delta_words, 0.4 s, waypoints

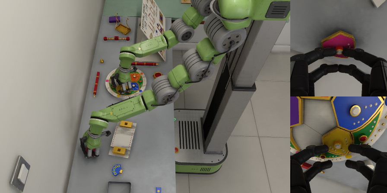R -144 1235 922, -23 97 -13, 62 4 -79, 36, tips 18 -26 131, 18 26 131, -18 21 131, -18 -21 131. L -282 1239 543, -34 92 -17, 46 0 -89, 10, tips 18 14 130, 18 -12 130, -18 -7 128, -18 6 128. Base. Camera 1269, 0 82 58, 100 0 0

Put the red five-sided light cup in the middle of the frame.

R right 59 up 28 away 30 tipaway 1 ccw 1 tipright 3 open 8t500496500i500504500m500508500r500492500 L right 16 up 37 away 73 cw 9 close 10t500497498i500506497m500501500r500500500 B500500500
